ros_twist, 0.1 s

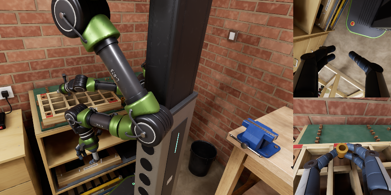R 599 27 944, 78 -40 -48, -38 -91 14, 13, tips 0 -16 143, 12 17 146, -12 11 145. L 134 229 834, 20 3 -98, -97 -15 -21, 32, tips 0 25 145, 12 -24 146, -12 -24 146. Base. Camera -417 563 1513, 51 -70 -49, -78 -62 7

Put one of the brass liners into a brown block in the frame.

right_twist: {linear: {x: 0.000, y: 0.000, z: 0.000}, angular: {x: 0.00, y: 0.00, z: 0.00}}
right_gripper: {position: 0.000}
right_thumb: {thumb_x: 0.000, thumb_y: 0.000, thumb_z: 0.000}
right_index: {index_x: 0.000, index_y: 0.000, index_z: 0.000}
right_middle: {middle_x: 0.000, middle_y: 0.000, middle_z: 0.000}
left_twist: {linear: {x: 0.000, y: 0.000, z: 0.000}, angular: {x: 0.00, y: 0.00, z: 0.00}}
left_gripper: {position: 0.032}
left_thumb: {thumb_x: 0.000, thumb_y: 0.000, thumb_z: 0.000}
left_index: {index_x: 0.000, index_y: 0.000, index_z: 0.000}
left_middle: {middle_x: 0.000, middle_y: 0.000, middle_z: 0.000}
cmd_vel: {linear: {x: 0.000, y: 0.000}, angular: {z: 0.00}}
